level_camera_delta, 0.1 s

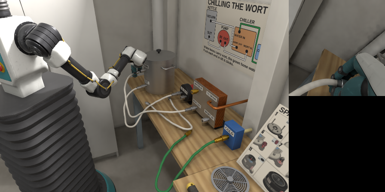R -95 579 1255, -5 98 19, -19 -19 96, 0, tips 17 43 123, 24 51 125, 6 47 124, -10 43 56, -22 42 51. Base. Camera 726, -3 51 86, 100 5 0

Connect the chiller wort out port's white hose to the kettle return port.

R500498502497505505500t499507498i498495498m501499499r500500500l500500500 B500500500
